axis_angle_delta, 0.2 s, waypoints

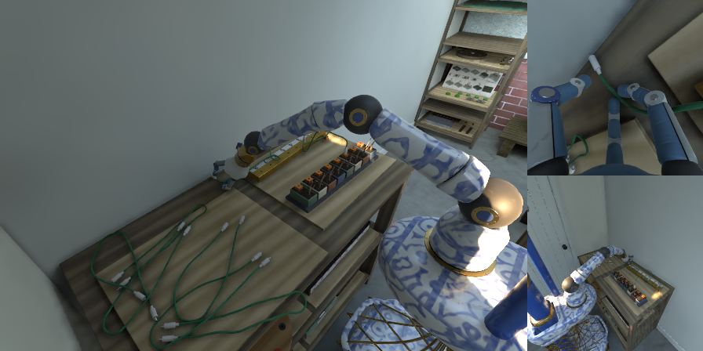R 778 191 857, 54 16 -83, -79 -25 -56, 33, tips 0 -47 147, 12 6 146, -13 5 146. Base. Camera 96 661 1537, 55 -55 -63, -72 -69 -3

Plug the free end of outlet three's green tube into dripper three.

position: 0.0 0.0 -0.2; rotation: -0.08 0.81 -0.58 0.2; gripper: 4.7; thumb: 0.0 0.0 0.0; index: 0.3 0.9 0.0; middle: -1.1 0.9 0.5
base: 0.0 0.0 0.0
